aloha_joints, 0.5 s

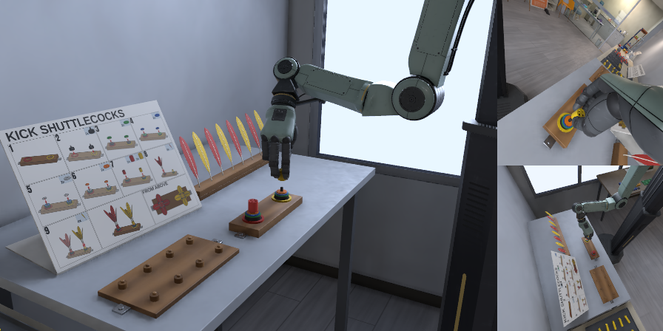R joints -25 3 98 37 -108 -97, 343 248 938, 0 0 -100, -67 75 0, 11, tips 19 41 148, 31 71 150, 7 72 149, -13 51 68. Torso joints 832. Base. Camera -632 946 1344, 81 -49 -31, -52 -85 1
[-0.440, 0.044, 1.711, 0.653, -1.893, -1.688, 0.10, 0.019, 0.041, 0.148, 0.031, 0.071, 0.150, 0.007, 0.072, 0.149, -0.013, 0.051, 0.068, 0.832, 0.000, 0.000, 0.000]

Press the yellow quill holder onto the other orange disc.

[-0.431, 0.098, 1.573, 0.676, -1.931, -1.826, 0.00, 0.021, 0.068, 0.137, 0.029, 0.057, 0.144, 0.007, 0.058, 0.143, -0.013, 0.051, 0.068, 0.832, 0.000, 0.000, 0.000]
